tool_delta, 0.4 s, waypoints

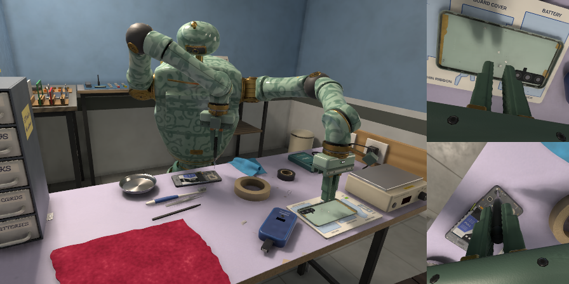R 24 319 833, -1 100 -1, 98 0 -20, 11. L 337 366 619, 2 100 -8, -88 -2 -47, 12. Base. Camera 419, 2 34 94, 100 -5 0

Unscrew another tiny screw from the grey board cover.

R500499500500500607489 L500500500 B500500500
